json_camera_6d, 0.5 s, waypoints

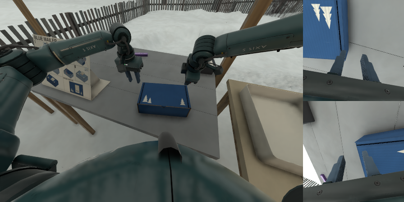R 180 -113 510, 10 20 97, -14 97 -18, 40. L -88 -109 520, 10 58 81, -95 -20 26, 35. Base. Head 7 49. Camera 453, 0 -66 -75
{"right": {"position": [0.180, -0.113, 0.510], "rotation": [0.985, 0.123, -0.125, -0.145, 0.972, -0.185], "gripper": 0.040}, "left": {"position": [-0.088, -0.109, 0.520], "rotation": [-0.311, 0.793, -0.524, -0.945, -0.201, 0.256], "gripper": 0.035}, "base": [0.000, 0.000, 0.000], "head": [0.127, 0.854]}

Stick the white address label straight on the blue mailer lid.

{"right": {"position": [0.288, -0.184, 0.576], "rotation": [0.978, 0.150, -0.147, -0.133, 0.984, 0.118], "gripper": 0.040}, "left": {"position": [-0.076, -0.130, 0.537], "rotation": [-0.164, 0.753, -0.637, -0.986, -0.125, 0.106], "gripper": 0.035}, "base": [0.000, 0.000, 0.000], "head": [0.129, 0.854]}
